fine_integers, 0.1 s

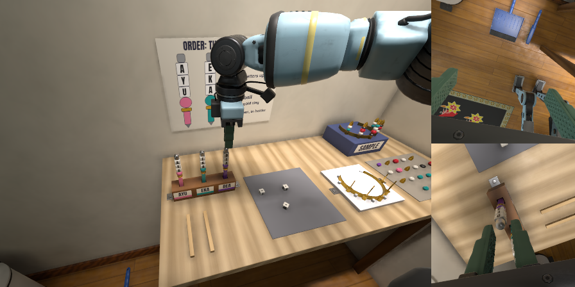R 575 -178 196, -1 0 -100, -96 28 1, 21. L 489 382 245, 0 0 -100, 0 -100 0, 110. Base. Head -18 36. Camera 223 -27 464, 77 -25 -59, -31 -95 0
57482,-17752,19647,18822,-25069,-44,2121,48917,38169,24513,31411,10,19,11000,0,0,0,-3148,6295

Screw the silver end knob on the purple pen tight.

53786,-20125,21639,18789,-25083,-54,2121,48889,38131,24537,31415,10,23,11000,-3,-2,-1,-3144,6296
